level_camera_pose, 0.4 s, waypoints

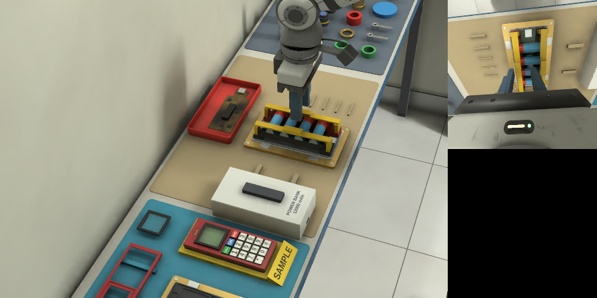R 83 829 950, 0 100 0, -40 0 -92, 33. Camera 896, -5 70 71, 100 7 0
R521707488500600500460500408033

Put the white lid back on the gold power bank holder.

R507703453500600500460500408033
